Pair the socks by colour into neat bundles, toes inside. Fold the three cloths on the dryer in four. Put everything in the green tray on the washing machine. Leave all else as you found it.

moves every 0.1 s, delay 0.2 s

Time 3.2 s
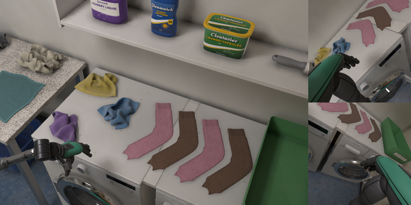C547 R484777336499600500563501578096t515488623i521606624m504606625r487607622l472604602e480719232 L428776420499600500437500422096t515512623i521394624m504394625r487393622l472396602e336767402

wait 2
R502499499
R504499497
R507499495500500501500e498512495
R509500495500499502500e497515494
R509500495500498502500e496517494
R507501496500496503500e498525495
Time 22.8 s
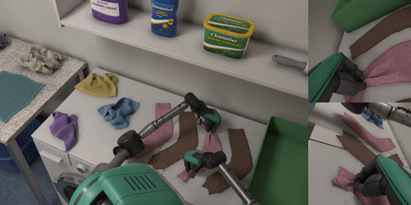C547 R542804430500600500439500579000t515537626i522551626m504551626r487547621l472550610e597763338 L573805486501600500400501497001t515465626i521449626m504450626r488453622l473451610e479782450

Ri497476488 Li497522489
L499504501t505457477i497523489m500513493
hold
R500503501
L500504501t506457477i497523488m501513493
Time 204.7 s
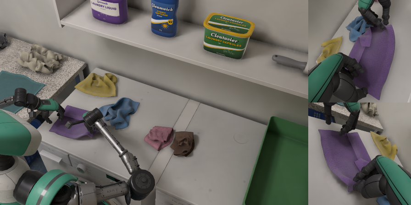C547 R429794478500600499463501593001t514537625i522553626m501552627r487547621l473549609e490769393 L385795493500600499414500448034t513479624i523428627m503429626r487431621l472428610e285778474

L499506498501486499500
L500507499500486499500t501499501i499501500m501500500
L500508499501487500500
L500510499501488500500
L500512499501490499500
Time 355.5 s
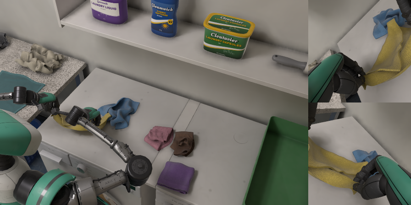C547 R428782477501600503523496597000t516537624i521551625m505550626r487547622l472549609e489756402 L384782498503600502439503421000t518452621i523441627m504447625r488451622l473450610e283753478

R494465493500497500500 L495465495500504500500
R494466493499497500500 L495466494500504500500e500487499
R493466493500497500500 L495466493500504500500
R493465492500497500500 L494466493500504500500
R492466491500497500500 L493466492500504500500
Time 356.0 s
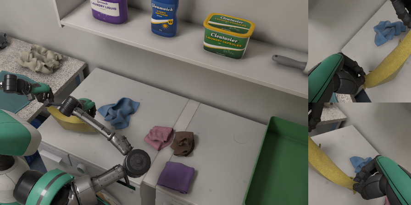C547 R425764474501600503519496598000t516537624i521551625m505550626r487547622l472549609e487749405 L381764495503600502434504425000t518452621i523441627m504447625r488451622l473450610e283747477

R492466490500497500500 L492466491500503500500
R492467489e495477502 L492467490500502500500
R492467489e496470497 L492468489
R492470489e496473497 L492470489
R493474489e496476496 L493474489
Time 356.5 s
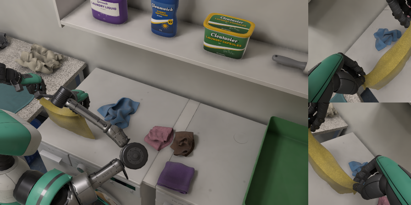C547 R422749470501600504515496599000t516537624i521551625m505550626r487547622l472549609e485742407 L378749491503600502430504428000t518452621i523441627m504447625r488451622l473450610e284743477

R494482491e497482495 L495482491e502495501
R496486494e498485494 L496487494e501492499
R498493497e499491496 L498493496
Re501497497
L500500500
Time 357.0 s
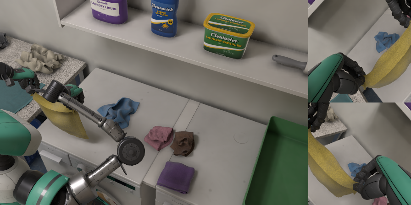C547 R419739465501600504515496599000t516537624i521551625m505550626r487547622l472549609e483729404 L375738487503600503431504428000t518452621i523441627m504447625r488451622l473450610e285738477

hold
hold
hold
hold
hold
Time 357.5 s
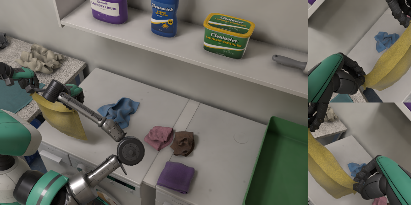C547 R419739466501600504515496599000t516537624i521551625m505550626r487547622l472549609e483729404 L375738487503600502431504428000t518452621i523441627m504447625r488451622l473450610e285738477

hold
hold
R500499499
hold
hold
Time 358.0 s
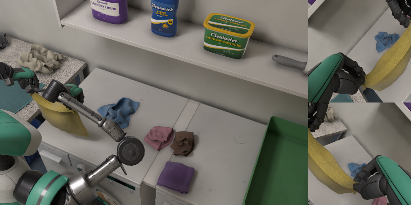C547 R419739466501600504515496599000t516537624i521551625m505550626r487547622l472549609e483729404 L375739487503600502431504428000t518452621i523441627m504447625r488451622l473450610e285738477

hold
hold
hold
hold
hold
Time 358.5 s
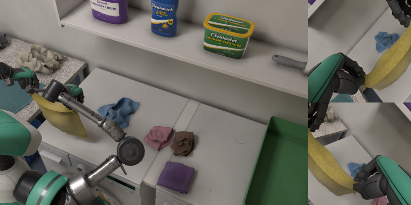C547 R419739465501600504515496599000t516537624i521551625m505550626r487547622l472549609e483729404 L375739487503600502431504428000t518452621i523441627m504447625r488451622l473450610e285738477

hold
hold
hold
hold
hold
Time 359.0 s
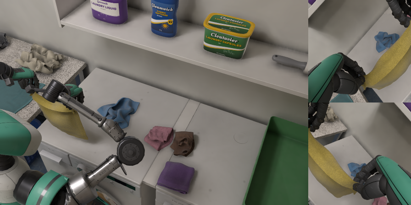C547 R419739465501600504515496599000t516537624i521551625m505550626r487547622l472549609e483729404 L375739487503600502431504428000t518452621i523441627m504447625r488451622l473450610e285738477

hold
hold
hold
hold
hold
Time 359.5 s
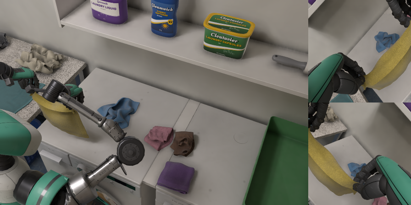C547 R419739465501600504515496599000t516537624i521551625m505550626r487547622l472549609e483729404 L375739487503600502431504428000t518452621i523441627m504447625r488451622l473450610e285738477

hold
hold
hold
hold
hold
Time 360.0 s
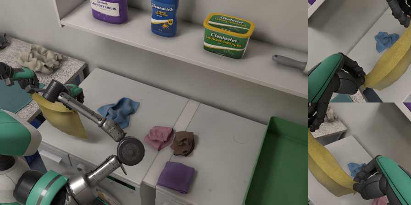C547 R419739465501600504515496599000t516537624i521551625m505550626r487547622l472549609e483729404 L375739487503600502431504428000t518452621i523441627m504447625r488451622l473450610e285738477

hold
hold
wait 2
R500504500500499500500 L500503500
R500508500 L500508500
R500514500 L500514500500501501500
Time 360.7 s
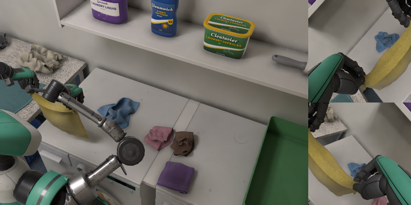C547 R419739465501600504515496599000t516537624i521551625m505550626r487547622l472549609e483729404 L375739487503600502431504428000t518452621i523441627m504447625r488451622l473450610e285738477

R500517501500500501500 L501518501
R501520502 L501520503
R502521504 L503522505
R505521510 L505521510
R508520515 L507519515
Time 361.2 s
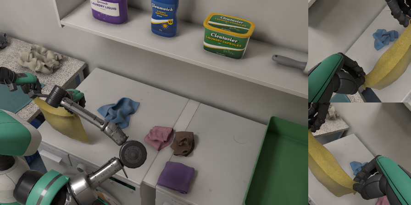C547 R419747466500600503514497599000t516537624i521551625m505550626r487547622l472549609e485733403 L375747488502600502430503429000t518452621i523441627m504447625r488451622l473450610e283741477

R509517518 L509517518
R509515519 L510515519
R509514519 L510514519
R510513520 L510513520
R511513520 L510513520e504502503
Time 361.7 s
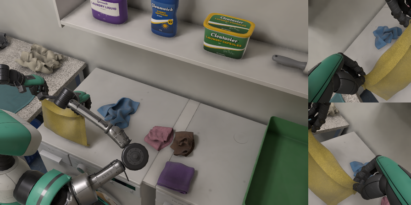C547 R423756474500600503514497599000t516537624i521551625m505550626r487547622l472549609e486739404 L379756496502600502430503429000t518452621i523441627m504447625r488451622l473450610e283745477

R511513520 L510512520
R510513520 L510512520
R510514520 L510514520
R510514520 L509513520
R510513520 L509513519
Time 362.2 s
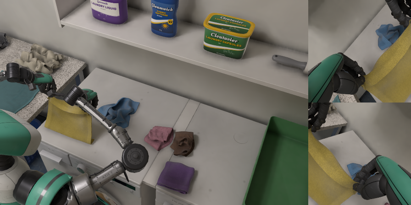C547 R428764485500600503514497599000t516537624i521551625m505550626r487547622l472549609e486744406 L385764507502600502430503429000t518452621i523441627m504447625r488451622l473450610e287747480

R509514519e499504503 L509514519
R509514518 L510514519
R509512517 L509513517
R508511515 L507510515
R506508511 L505508511
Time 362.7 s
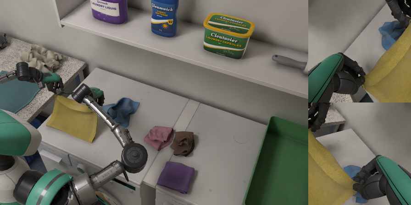C547 R433771495500600503514497599000t516537624i521551625m505550626r487547622l472549609e485747408 L390771517502600502430503429000t518452621i523441627m504447625r488451622l473450610e292750483

R504506507 L504506508
hold
R500501501
hold
hold
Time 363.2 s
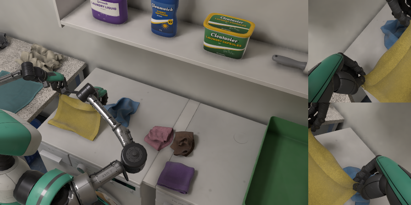C547 R435773499500600503514497599000t516537624i521551625m505550626r487547622l472549609e485748409 L391774520502600502430503429000t518452621i523441627m504447625r488451622l473450610e293751484

hold
hold
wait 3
R501499501 L501500503
R502499504 L503500506
R504500507 L505500510500499499500
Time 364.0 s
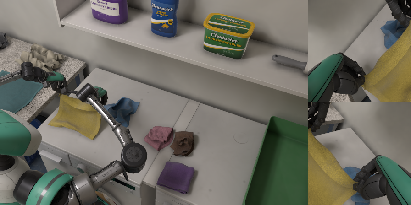C547 R435773499500600503514497599000t516537624i521551625m505550626r487547622l472549609e485748409 L391773520502600502430503429000t518452621i523441627m504447625r488451622l473450610e293751483

R505500510500500499500 L506499513
R505500511 L506499514e507497503
R504499510 L506499514
R504499508 L505500511
R503499506 L503500508
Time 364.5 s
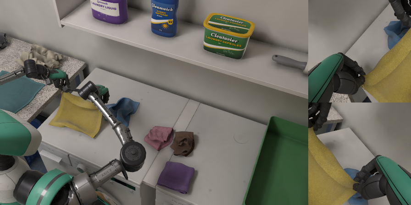C547 R437773502501600503514497599000t516537624i521551625m505550626r487547622l472549609e483748411 L394773525502600502430503428000t518452621i523441627m504447625r488451622l473450610e296751485

L502500504
hold
hold
hold
hold
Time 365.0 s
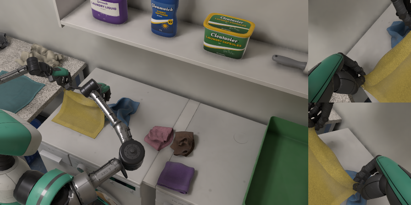C547 R438773505501600503514497599000t516537624i521551625m505550626r487547622l472549609e483748412 L395774529502600502430503428000t518452621i523441627m504447625r488451622l473450610e299751486

hold
R500500500
R501502501499500500500 L500502500499500500500
R502505502497499500500 L501505500498501502500
R503509503495497501500 L503509500496503503500
R503512503495496501500 L504511500496504504500
R502515502496495501500 L503515500497505503500
R501517500497495501500 L501516499498506503500
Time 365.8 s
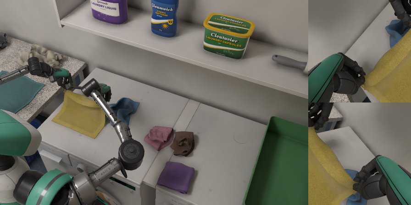C547 R439775506501600500512500599000t516537624i521551625m505550626r487547622l472549609e482749413 L396775529500600500429500429000t518452621i523441627m504447625r488451622l473450610e300751486

R499517497498493500500e503505496 L498517496499507501500
R497516493499492500500 L497516493500508500500
R495515490500492500500 L495515490500508500500
R494515488500493500500 L495514488500507500500
R494513488500494500500 L494513487500506500500
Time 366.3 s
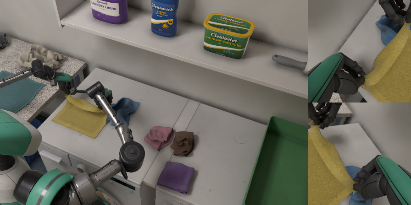C547 R439784505500600495502505600000t516537624i521551625m505550626r487547622l472549609e483752412 L396784528497600497422495438000t518452621i523441627m504447625r488451622l473450610e300754486

R493511487500494500500 L493511486500506500500
R492509485500495500500 L492509485500505500500
R492508484500495500500 L492508484500505500500
R493508484500496500500 L492508484499504500500
R493507485500496500500 L493507484499504500500
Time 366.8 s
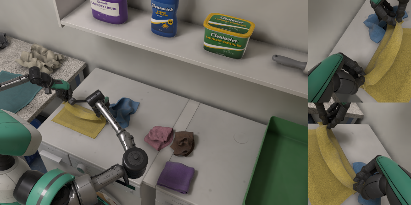C547 R435790498501600495491505599000t516537624i521551625m505550626r487547622l472549609e486756407 L393790521496600497416495447000t518452621i523441627m504447625r488451622l473450610e294757484

R493505486499496500500 L493505486500504500500
R493504487499497500500 L494504487500503500500
R495503489500498500500 L495502490500502500500e492497496
R496502492 L496502493
L498500496
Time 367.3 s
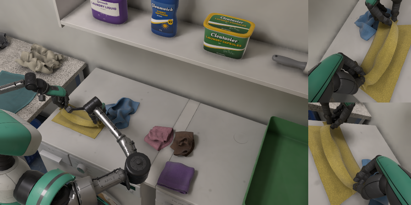C547 R432793491501600495484506599000t516537624i521551625m505550626r487547622l472549609e488758403 L389793514496600497412495452000t518452621i523441627m504447625r488451622l473450610e289758481

hold
hold
hold
L499500500t502473484i496526489
L498501499500500501500t500485491i497517493m500502497r499494501l498494501
L497501498500499501500t498509501i498499498m500489500r500487501l498487501
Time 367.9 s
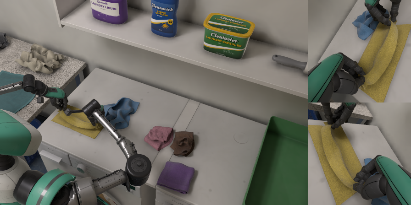C547 R431794489501600495484505599000t516537624i521551625m505550626r487547622l472549609e488758402 L388794512496600497412495453000t518452621i523441627m504447625r488451622l473450610e287757480

L496500498500498500500t497526503i498487498m500485500r499477500l499480500
L496498498t497531504i498486499m500479502r501482500l500484499
L496496498501498500500t498523502m500486501r501491499l501491499
L497494497501498500500t500508500m500493500r501495499l501492499
L497493498t500501500i500499500m500499500
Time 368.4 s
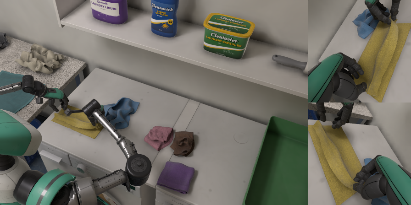C547 R431794489501600495484505599000t516537624i521551625m505550626r487547622l472549609e488758402 L387794511496600497413495451027t515473624i521430625m504432625r487431622l471431610e286757479

L498493499500499499500t500499500
L499494499l500499500
hold
hold
hold
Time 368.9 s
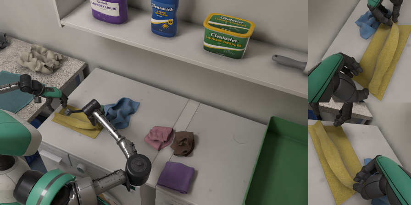C547 R431794489501600495484505599000t516537624i521551625m505550626r487547622l472549609e488758402 L386791510497600498414496449040t515481624i521425625m504426625r488426621l472423609e285756479

R501502500500499500500
R501504501500498500500
R502508502500497500500
R502510502500496500500
R503512501500496500500e501502497
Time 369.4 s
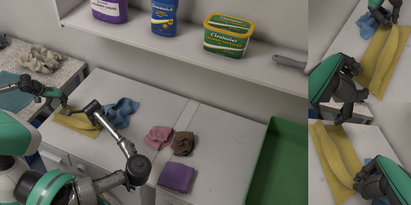C547 R431795489501600495482505598000t516537624i521551625m505550626r487547622l472549609e488758402 L385791510497600498414496449040t515481624i521425625m504426625r488426621l472423609e285756479

R502512501500497500500
R501509501500497500500
R500507500 L500500500
R500504500
hold
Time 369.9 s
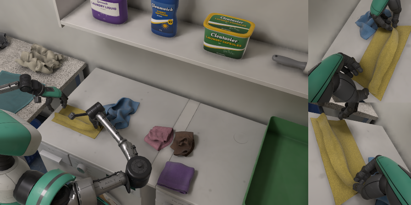C547 R432800490501600495476505597000t516537624i521551625m505550626r487547622l472549609e489760401 L386791510497600498414496449040t515481624i521425625m504426625r488426621l472423609e285756479

hold
hold
hold
R501499499t504538480
R502499498t503530486i498486493m500493495r500505500l499505501
R502499496t500507496i500505499m499509499r499518502l498513501
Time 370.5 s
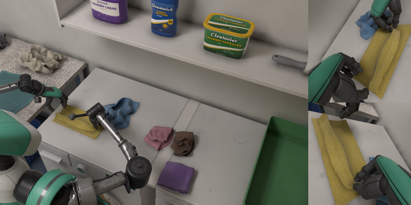C547 R432801490501600495476505597000t516537624i521551625m505550626r487547622l472549609e489761401 L386791510497600498414496449040t515481624i521425625m504426625r488426621l472423609e285756479

R501499494t500486500i502515500m499517500r499527502l499524500
R501497494t499480501i502517500m499521500r500518500l500519500
R501496494t499479501i502518500m500517500r501508498
R501495495t500491500i501510500m500509500r501504498l502506499
R500494496t500498500i501503500m500503500l501504499
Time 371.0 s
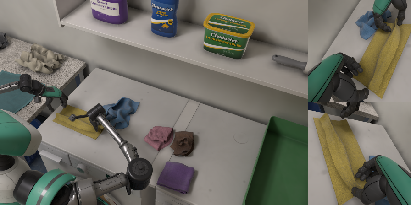C547 R433800488501600495476505597035t515521624i520571625m504571625r487572623l471572610e490760399 L386791510497600498414496449040t515481624i521425625m504426625r488426621l472423609e285756479

R500493497501499500500t500501500
R500492498
R501492498
R501491498500499501500
R500491498500498501500
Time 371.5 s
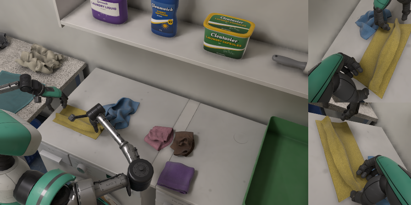C547 R433797486501600496475504597040t515519624i521574625m504574625r487575622l472576609e490759398 L386791510497600498414496449040t515481624i521425625m504426625r488426621l472423609e285756479

R500491499501498500500
R500493500
R500495500
hold
hold
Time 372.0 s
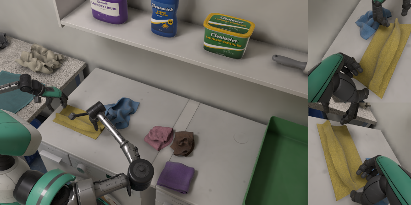C547 R433794486501600497473503596040t515519624i521574625m504574625r487575622l472576609e491758397 L386791510497600498414496449040t515481624i521425625m504426625r488426621l472423609e285756479

hold
R498499501501502501500t500495500i500505500m500505500r500505500l500505500 L502500499501498499500t500505500i500495500m500495500r500495500l500495500
R496499502502505501500 L504500497501496498500
R494500504502509501500 L507501496501494498500
R492501505503512500500 L509502495502492498500i500499500
R492501507503514500500 L510505495502491497500
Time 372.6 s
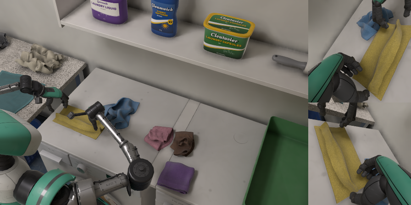C547 R432793487500600498477502597048t515515624i521578625m504579625r487579622l472581609e491758398 L387791510498600499416498446048t515485624i521421625m504422626r488421621l472419609e285756479

R492501507503514500500e495497511 L510506495502491497500
R493501506503513500500 L508507496502493498500
R494502505502511500500 L506507497502494499500
R497506504501509500500 L504509499501495499500
R499510504500508500500 L504511500500496499500
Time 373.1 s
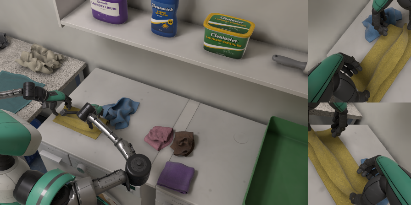C547 R428794490500600503502497600049t515515624i521579625m504579625r487580622l472581609e488758403 L392794508502600503425503434050t515486624i521421625m504421626r488421621l472418609e287758480

R499513504500505500500 L503513502500497500500
R500515504500503500500 L503513502
R500514504 L502512502
R500511503 L502510502
R500507503 L502508502
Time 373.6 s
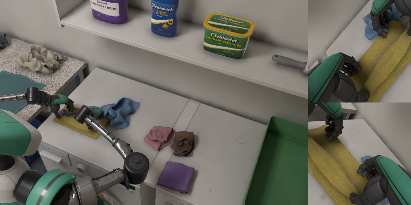C547 R428800492500600503510497599049t515515624i521579625m504579625r487580622l472581609e486760405 L393800508502600503428504431050t515486624i521421625m504421626r488421621l472418609e289760481

R501505502 L502506502
L501503501
hold
R500500500
hold
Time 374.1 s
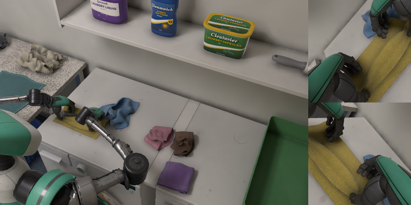C547 R428803493500600504510496599049t515514624i521579625m504579625r487580622l472581609e486762406 L394803509502600503428504431050t515486624i521421625m504421625r488421621l472418609e290761481

hold
hold
L500501500
R500501500t500500501
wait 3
R500501499t500494500i500506500m500505500r500505500l500505500 L499501499t500505501i500495500m500494500r500494500l500495500
R500501498t500487499i500511500m500511500r500511500l500510499 Lt500513501i500489500m500489500r500488500l500490499
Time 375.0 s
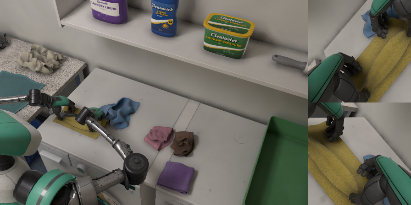C547 R428803493500600503510497599049t515514625i521579625m504579625r487580622l472581609e486762406 L394803509502600503428504431050t515486624i521421625m504421625r488421621l472418609e290762481

R500500497t500484499i500511500m500511500r500511500l500509499 L498500498t501515500i500489500m500489500r500489500l500491499
R500500496t500486499m500508500 L497500497t500514499
R499500496t500496500m500505500l500502500 L497501497t500510499l500498500
R499500496t500502500l500501500 L497501497t500507499
R499499497i500499500m501500500r500499500l500499500 L497500497t500496500i500502500m500502500r500504500l500503501
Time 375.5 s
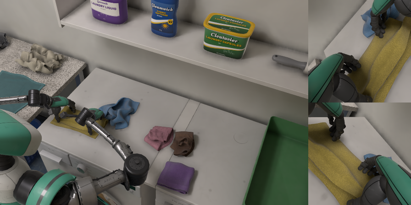C547 R428803492500600504510496599078t515498624i521591625m504592625r487592622l472592608e486762405 L393803508502600503428504431076t515501625i521409626m504409625r488409621l472408608e289762481

R500499497t500511501i499495500m500496500r500494500l500495501 L497500497t500483501i500508501m500504500r500506500l500504501
R500499497t500519500i499490500m500493499l500495501 L497500498t501471499i500513500m500508499
R500500498i500491500m500493500r500494500l500496501 Lt501474498i500513499m500508499r500504500l500501500
Rt500508499i500493500m500494500r500494500l500495500 Lt500486498i500509499m500508500r500506500l499503499
R500500500t500503499i500494499m500492500r500490500l500491500 Lt500494498i500509499m500511500r500511500l499507499
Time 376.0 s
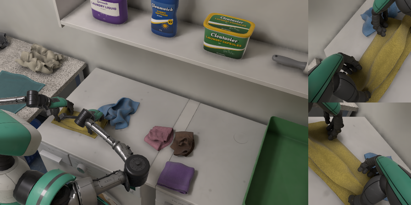C547 R428803491500600504510496599057t515514625i521584625m504587625r487586622l472588609e487762404 L392803507502600503428504431049t516481625i521419626m504415625r488414621l473415610e287761480

Ri500495500m500493500r500491500l500491500 Lt499500500m500510500r500514500l499512498
Rt500499500i500496500m500494500r500493500l500493500 Lt499502501r500512500l499510499
Rt500499500r500495500l500495500 Lm500504500r500508500l500508500
Ri500498500m500497500r500496500l500496500 Lt500502500i500501500m500503500r500505500l500505500
Rr500497500 Lt500502500m500503500r500504500l500504500
